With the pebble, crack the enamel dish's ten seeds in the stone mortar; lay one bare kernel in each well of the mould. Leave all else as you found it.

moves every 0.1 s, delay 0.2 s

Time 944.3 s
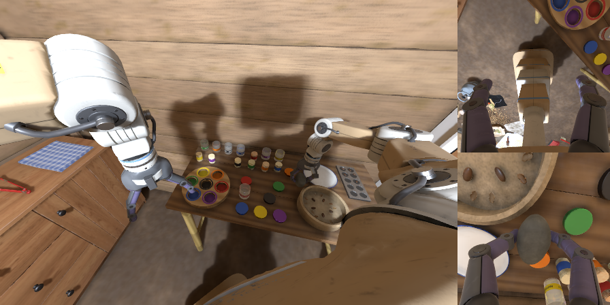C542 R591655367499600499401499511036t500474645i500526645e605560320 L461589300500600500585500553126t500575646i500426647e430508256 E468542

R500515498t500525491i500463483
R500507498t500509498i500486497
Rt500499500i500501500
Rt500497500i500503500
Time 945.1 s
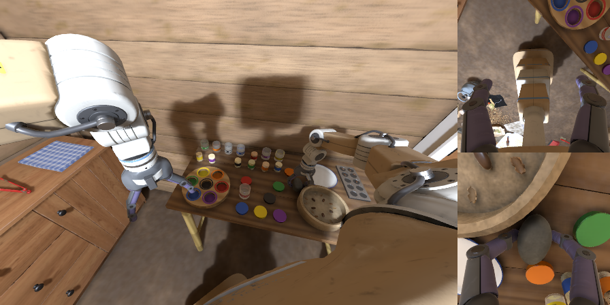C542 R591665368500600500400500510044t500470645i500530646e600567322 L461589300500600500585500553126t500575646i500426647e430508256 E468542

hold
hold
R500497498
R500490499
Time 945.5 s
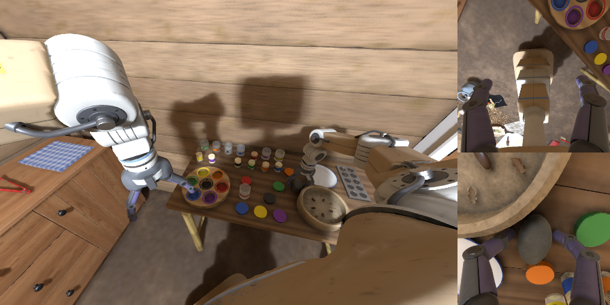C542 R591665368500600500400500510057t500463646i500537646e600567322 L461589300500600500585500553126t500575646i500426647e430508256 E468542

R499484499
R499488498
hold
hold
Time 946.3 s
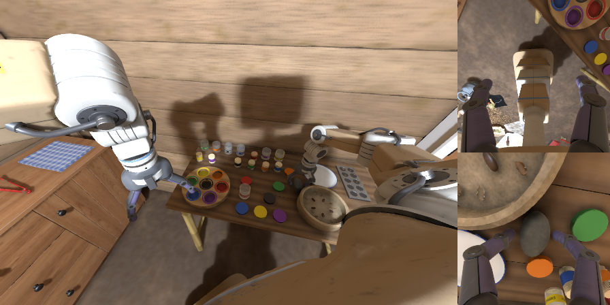C542 R591661368500600500400500510054t500465646i500535646e601565322 L461589300500600500585500553126t500575646i500426647e430508256 E468542

Rt500505500i500496500
Rt500505500i500496500
Rt500501500i500501500
Rt500512496i500481495
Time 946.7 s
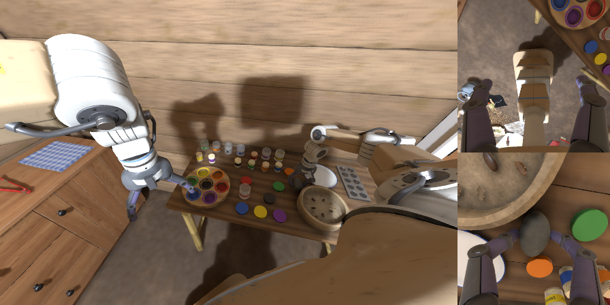C542 R591661368500600500400500510044t500470646i500531646e601565322 L461589300500600500585500553126t500575646i500426647e430508256 E468542

Rt500525490i500463485
Rt500535484i500451474
R499497498
Rt500534485i500452474
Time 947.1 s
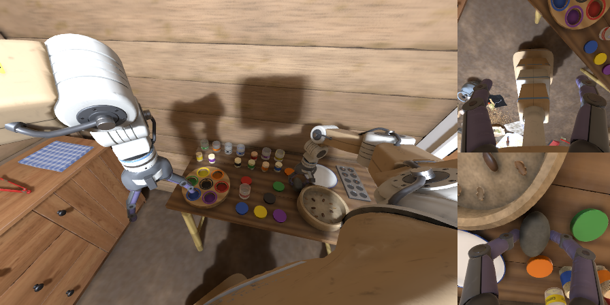C542 R591661368500600500400500510040t500473645i500529646e601565322 L461589300500600500585500553126t500575646i500426647e430508256 E468542

hold
hold
hold
hold
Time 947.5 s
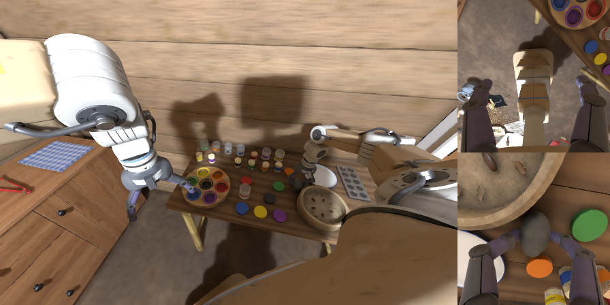C542 R591661368500600500400500510039t500473645i500529646e601565322 L461589300500600500585500553126t500575646i500426647e430508256 E468542

R500496498
hold
hold
hold
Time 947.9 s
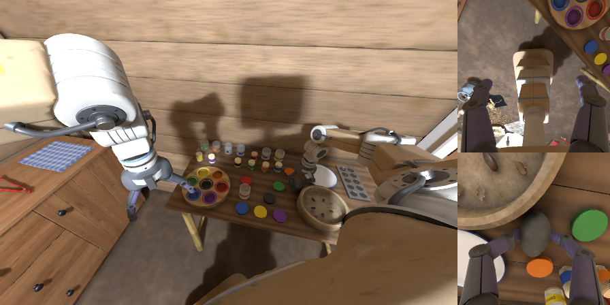C542 R591661368500600500400500510039t500473645i500529646e601565322 L461589300500600500585500553126t500575646i500426647e430508256 E468542

R499485498
R499471497
R501458494
R503450490
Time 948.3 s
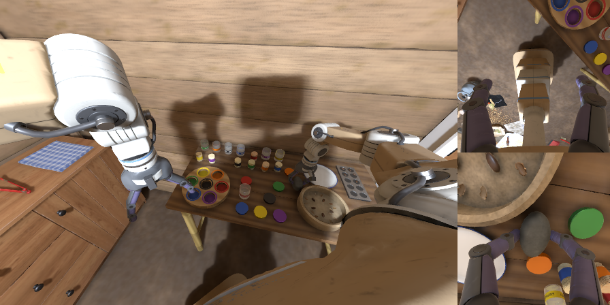C542 R591657368500600500400500510039t500473645i500529646e602564321 L461589300500600500585500553126t500575646i500426647e430508256 E468542

R506448481
R508450471
R511458460
R514468453
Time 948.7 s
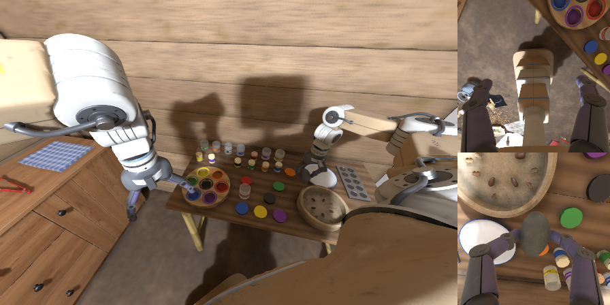C542 R593637362500600501400500510039t500473645i500529646e611552317 L461589300500600500585500553126t500575646i500426647e430508256 E468542

R516478449e522455465
R515488449e515464467
R513495453
R511499459
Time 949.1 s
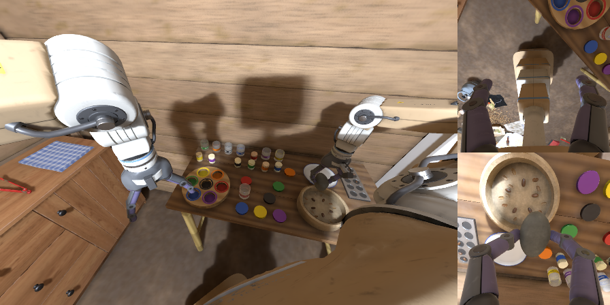C542 R599625343501600501400501509039t500473645i500529646e623533304 L461589300500600500585500553126t500575646i500426647e430508256 E468542

R508502469
R506502478
R503500488
hold
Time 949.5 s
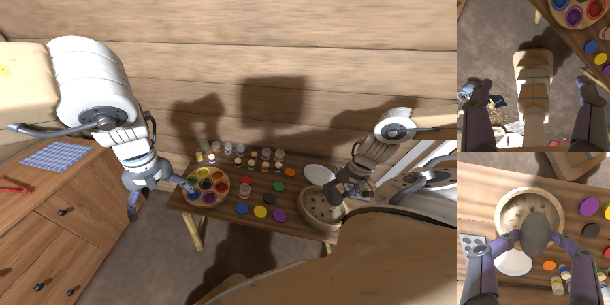C542 R603626328500600500400500510039t500473645i500529646e626522293 L461589301500600500585500553126t500575646i500426647e430508257 E468542

R500498498
hold
hold
hold
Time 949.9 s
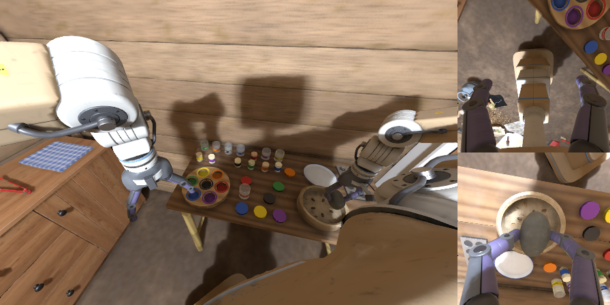C542 R604627326500600500400500510039t500473645i500529646e626521291 L461589300500600500585500553126t500575646i500426647e430508257 E468542

hold
R500499499
hold
hold
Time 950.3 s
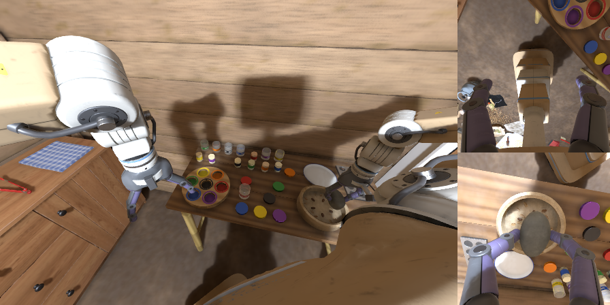C542 R604627326500600500400500510039t500473645i500529646e626521291 L461589300500600500585500553126t500575646i500426647e430508257 E468542

hold
hold
hold
hold
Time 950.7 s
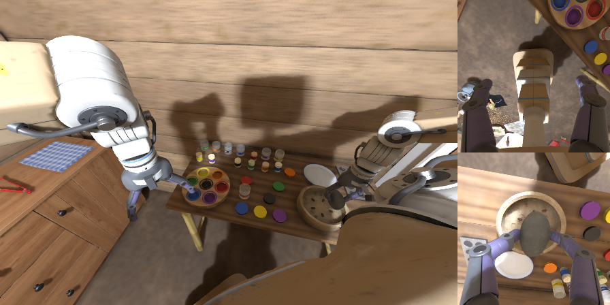C542 R604627326500600500400500510039t500473645i500529646e626521291 L461589300500600500585500553126t500575646i500426647e430508256 E468542

hold
hold
hold
hold
